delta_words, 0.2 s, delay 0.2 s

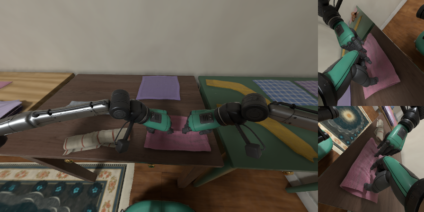R 135 390 223, 3 97 24, -100 1 7, 32, tips 15 14 124, 15 79 125, 7 43 74, -10 40 66, -21 39 60. L 2 389 227, 2 97 25, -100 0 5, 32, tips 15 -14 124, 15 -79 125, 7 -43 74, -10 -41 66, -22 -39 60. Base. Head 3 32. Camera 1194, -1 72 69, 100 1 0

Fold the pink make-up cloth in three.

R down 2 away 6 tipnear 4t500501500i500499500m500500499r500500500l500500500 L down 2 away 6 tipnear 4t500499500i500501500m500500500r500500499l501500500 B500500500
